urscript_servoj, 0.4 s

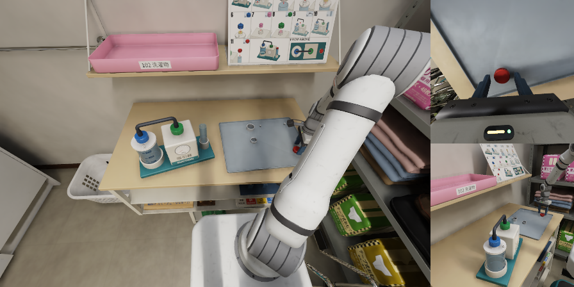R joints 35 31 113 0 35 -114, 462 -278 807, 1 0 -100, 98 -19 1, 53. Torso joints 418. Camera -1 146 1443, 62 -3 -78, -5 -100 0
servoj([0.6046, 0.5487, 1.9721, 0.0016, 0.6131, -1.9819])
rq_move(133)
set_torso([0.418])

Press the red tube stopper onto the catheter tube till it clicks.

servoj([0.6045, 0.5730, 1.9742, 0.0019, 0.5867, -1.9823])
rq_move(148)
